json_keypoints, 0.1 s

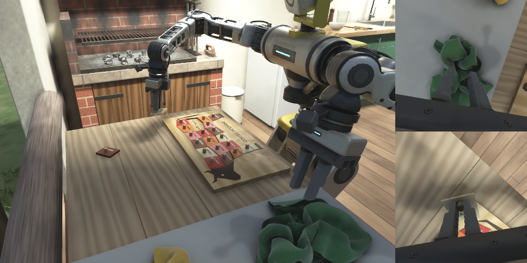R 463 -257 79, 8 -5 -100, -54 -84 0, 11. L 314 420 173, 25 4 -97, 15 -99 0, 25. Base. Camera 613 746 498, -26 -84 -47, -95 30 0
{"right": {"points": [453.6, -251.1, 198.0, 471.7, -244.6, 78.5, 455.1, -270.4, 78.5]}, "left": {"points": [284.6, 415.1, 289.5, 317.5, 397.7, 173.2, 310.8, 442.0, 173.4]}, "base": [0.0, 0.0, 0.000]}

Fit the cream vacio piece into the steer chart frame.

{"right": {"points": [420.4, -227.7, 200.6, 432.7, -218.6, 80.8, 421.3, -243.9, 80.9]}, "left": {"points": [284.8, 415.0, 289.5, 317.6, 397.7, 173.2, 311.0, 442.0, 173.4]}, "base": [-0.1, 0.0, 0.000]}
